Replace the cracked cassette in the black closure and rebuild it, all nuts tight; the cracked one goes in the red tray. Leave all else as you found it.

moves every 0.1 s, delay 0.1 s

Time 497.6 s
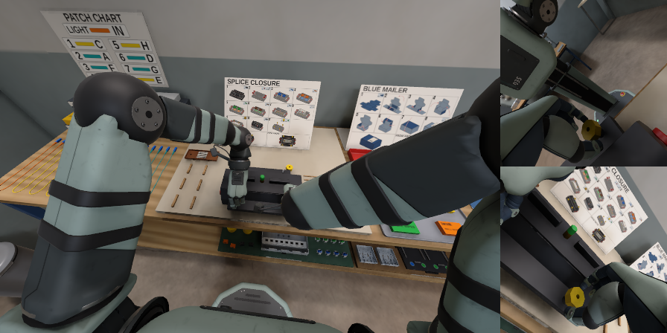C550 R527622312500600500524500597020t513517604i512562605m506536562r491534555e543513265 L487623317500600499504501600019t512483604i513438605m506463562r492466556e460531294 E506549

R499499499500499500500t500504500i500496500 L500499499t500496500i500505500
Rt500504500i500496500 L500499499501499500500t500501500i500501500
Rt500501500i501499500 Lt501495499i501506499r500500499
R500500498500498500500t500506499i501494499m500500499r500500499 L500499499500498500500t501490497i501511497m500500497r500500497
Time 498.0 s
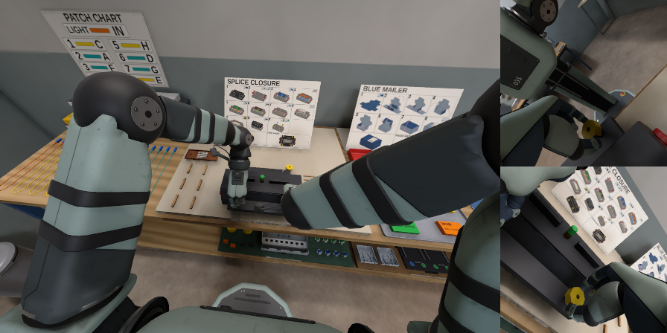C550 R527622313500600500523500597014t513521605i512559605m506536562r491534555e543513265 L487622317500600500503500600015t512480604i513441606m506463562r492466556e460530294 E506549

R500500499500496500500t501512497i502488497m500500497r500500498 L500499499500497500500t501486496i501514496
R500500499500487500500t501513496i502486496 L500499500500487500500
R500500499500472500500t501514496i502485496m500500497r500500498 L500499500500472500500t501487497i502514496m500500497r500500498
R500500499500461500500m500500497r500500498 L499499500500461500500r500500498e450505507
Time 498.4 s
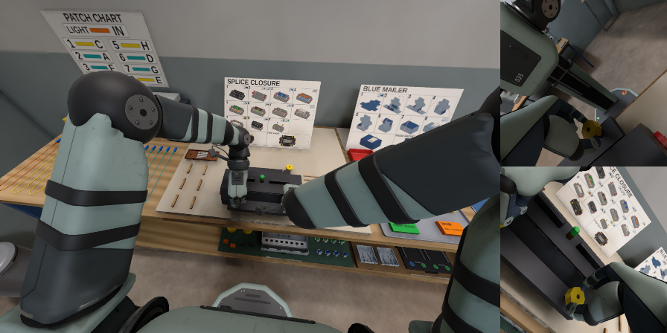C550 R527622313500600500509500600012t513523604i513558605m506536560r491534553e552513266 L487622317500600500490500599012t512478604i512443605m506463559r492466553e453531296 E506549

R500500499500458501500r500500498 L500499500500458500500m500500497r500500498
R500500499500457500500m500500497r500500498 L500499500500457500500t502487497m500500497r500500498
R500501499500454500500 L499498500500454500500
R500501499500452500500m500500497r500500498 L499498500500452499500m500500498r500500498
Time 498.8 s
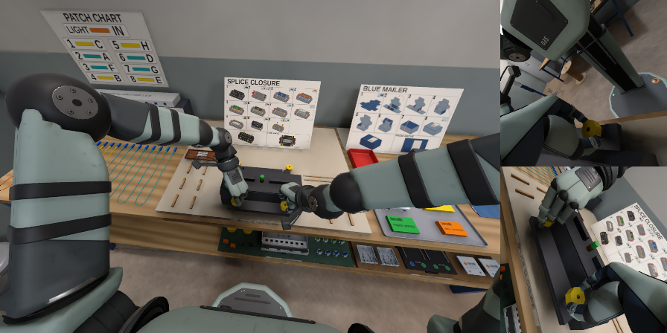C550 R527622313500600500458500591012t513523604i513558605m506537557r491534551e575518268 L487622317500600500441500581012t512478604i513442605m506463556r492466550e437532296 E506549

R500501500500450500500 L499499500500451499500
R499501500500448500500m500501498r500501498 L498499500500450500500e463501484
R499501499500448500500 L498498500500449500500m500499499r500499499
R499501499500448500500 L499498500501449500500
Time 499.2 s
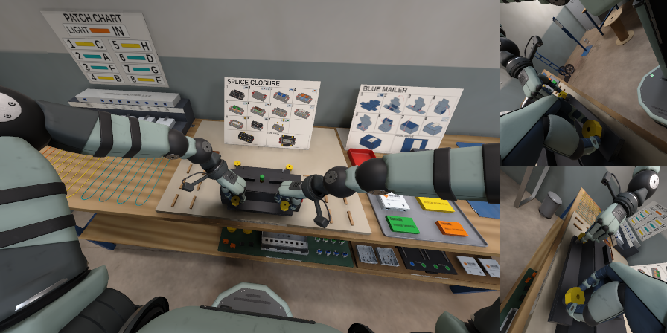C550 R527622313499600500406499533013t513522604i513557605m506537553r491535549e591529271 L487623317500600499401500514012t513477604i513442605m506463554r492466549e416532288 E506549

R499501499500448499500i502487497r500501498 L499499500501450500500
R499501499500448499500 L499498500500450499500
R499501499500450499500 L499498500500451499500r500499499
R499501499500452499500 L500498499501453499500
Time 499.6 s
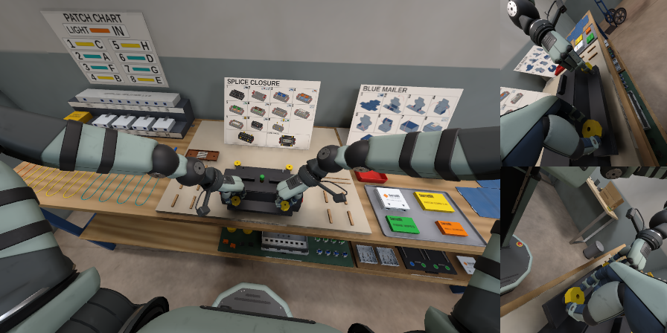C550 R527622313499600500408500461013t514522604i513557605m506538553r491536547e580531280 L487622317500600499416499445013t513478604i513442605m506462553r492465548e419526284 E506549

R499501499500454499500 L500498499501455500500
R499501498500456499500 L501499499500456499500
R499501498500459499500 L501499499500459499500
R499501499500462499500 L501499498500463499500e563490486
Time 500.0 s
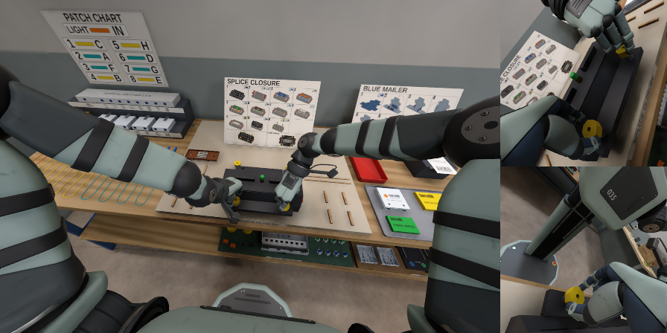C550 R527622313499600501450500413013t514522604i513557605m506538553r491536547e562531285 L487623317500600500466500406013t513478604i513443605m506462553r492464547e446515279 E506549

R499501499500471499500 L501499499500471500500
R499501499500485498500 L500499499500484500500
hold
hold
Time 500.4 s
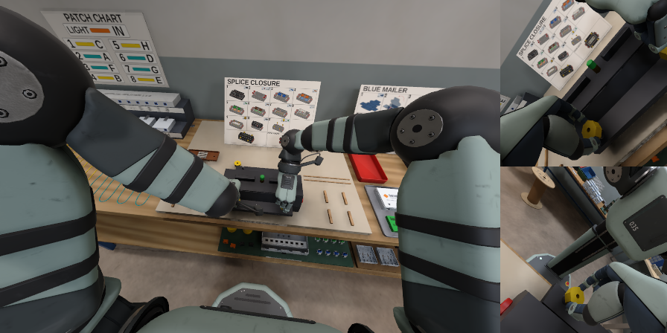C550 R527622313499600500481500402013t514522604i513557605m506538553r491536547e553531286 L487622317500600500498500400013t512478604i513443605m506462553r492464547e459514276 E506549

R499501499500500499500t499511497i501489497 Lt502489497i502511497r500499500
Rt500504499i501496499 Lt501496499i501504499r500499500
Rt500499500i500501500 L500499499500501500500t500501500i499500500r500501500
R499502499 Li500499500r500501500
R499502498500501499500t500499500 Li500499500
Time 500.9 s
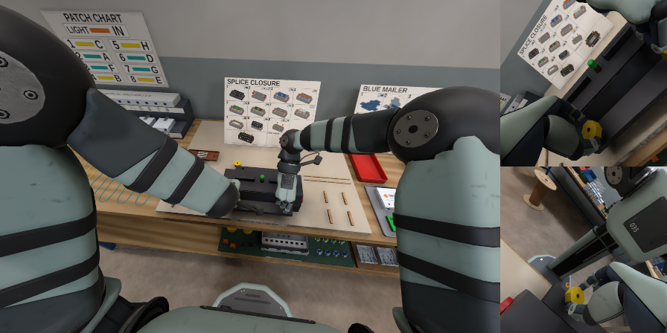C550 R527622313499600500482499402014t514521604i513558605m506538553r491536547e553531286 L487622317500600500499500400014t512479604i513442605m506462553r492464547e459514276 E506549

R500501498500502499500t500499500i500501500 L500499498500501500500t500501500i500499500
R500500499501503499500t500498500i500503500 L500499498500503500500t500502500i500498500
R500499499501507499500t500496500 L500499499500507500500t500504500i500497500
R500499499500520500500m500500501r500500501 L499500499500520500500m500500501r500500501
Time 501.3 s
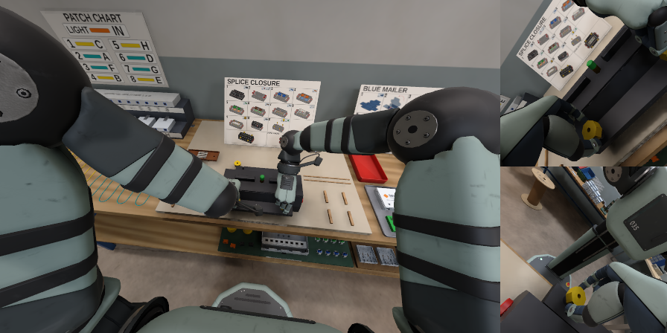C550 R527623313500600500479500402017t514520604i513560605m506538553r491536547e553531286 L487622317500600500496500400017t512481604i513440605m506462553r492465547e458514276 E506549

R500499499500534500500t499498500m500499504r500499504 L499500500500534500500t501502500m500501504r500501504
R500500499500542500500m500500505r500499504e550504494 L499500501500541500500m500500505r500502505
R499499499500543500500m500500505r500499504 L498499501501543500500m500500505r500501505
R500499498500545500500m499500505r500499504 L499499500501546500500m500500505r500500504
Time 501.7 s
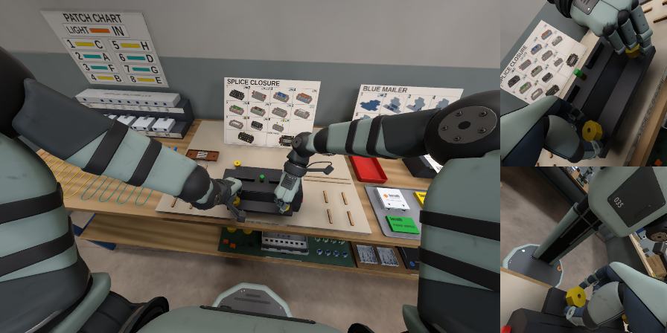C550 R527622313500600500441500419020t513517604i513562605m506537556r491535550e567531285 L487622317500600499456499410021t512483604i513438605m506463557r492466550e437518281 E506549

R500499498500548500500r500499504 L499499499501549500500r500500503
R501499499500550500500m500500503r500499503 L500499499501551501500m500501503r500500502e467527509
R501499499500550500500 L501500500500552501500
R501499499500550500500m500500501 L501500500500552500500r500500501
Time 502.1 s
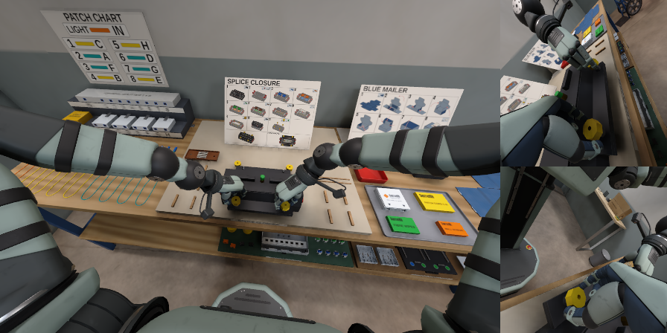C550 R527622313500600500401500484021t513516604i513562605m505537562r491534555e588531275 L487622317500600500406500467020t512484604i513438605m506463562r492466555e415531286 E506549

R501499499501551500500r500500501 L500500499500552500500
R501499499501551500500e505491485 L500500498500552500500
R500499499501551500500 L501500498500552500500
R500499499500550500500 L501500498500550500500
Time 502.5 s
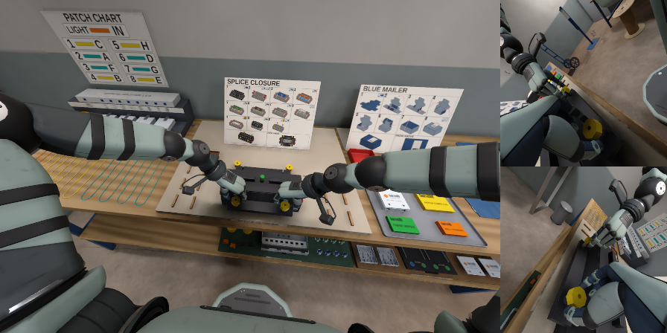C550 R527622313500600500411500546021t513516604i513562605m505537562r491534555e591528269 L487622317500600500405500532020t512484604i513438605m506464562r492466555e420532291 E506549

R500498499500547500500 L500500498500548500500
R499498499501545500500 L500500498500545500500
R498498499501543500500 L500500498500544501500
R498498499500542500500 L500500498500543501500
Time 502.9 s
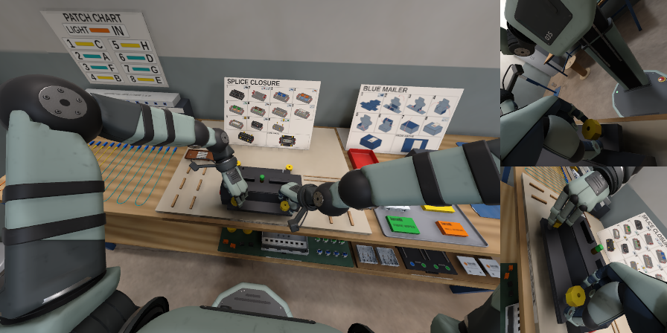C550 R527622312500600500461500592021t513516604i513562605m505537562r491534556e574518268 L487622317501600500448500585020t512484604i513438605m506464562r492466556e438532296 E506549

R499499499500540500500 L500499498500540500500
R500499499501535500500 L500499498500534500500
R500499499501523500500 L500500499501521500500
L501500499501508500500
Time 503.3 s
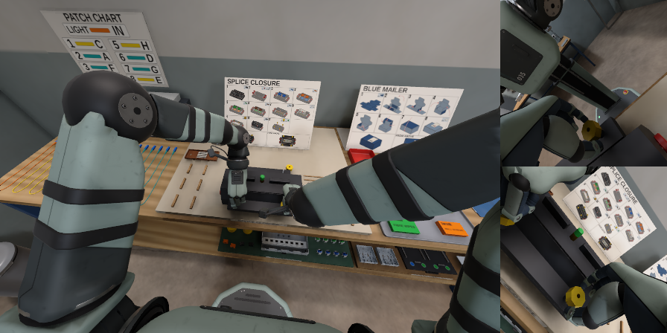C550 R527622312500600500516500599021t513516604i513562605m505537562r491534556e546513265 L487622317500600499502501600020t512484604i513438605m506464562r492466556e459530295 E506549

hold
hold
Rt500501500i500498500 Lt500498500i499502500
Rt500505500i500495500 Lt500495500i499505500
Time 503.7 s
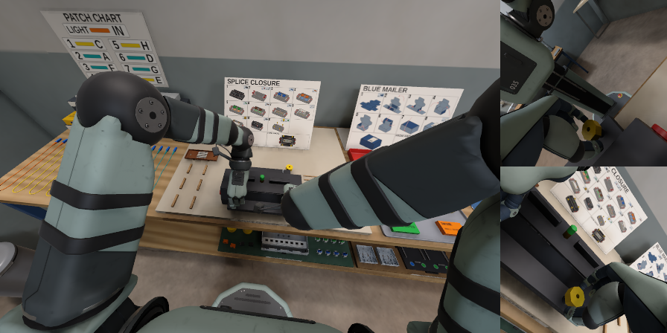C550 R527622312500600500524500597021t513516604i513562605m505537562r491534556e543513265 L487622317500600500510500600020t512483604i513438605m506464562r492466556e462530294 E506549

Ri500495500 Li500505500
R500499498500499500500t500505500i500495500 Lt500495500i500506500
Rt499504500i500499500 L500499499500499500500t500496500i500501500
R500500499500499500500t499504500 L500499499500498500500t500496499i501506499
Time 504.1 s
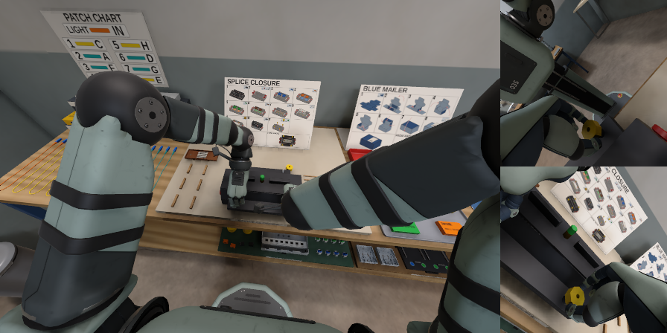C550 R527622312500600500523500597014t513521605i513559606m505537562r491534556e543513264 L487622317500600500509500600014t512479605i512442606m506464562r492466556e462530294 E506549

R500500499500497500500t500503499i501493498r500500499 L500500499500497500500t501491498i502512497m500500498r500500498
R500500499500493500500t500508498i501487497m500500497r500500498 L500500499500494500500t501487496i502516495m500500497
R500500499500480500500t501513496i502483495r500500497e534502508 L500499500500480500500r500500497
R500500499500466500500i502484496 L499499500500465500500t502485496i502516496m500500497
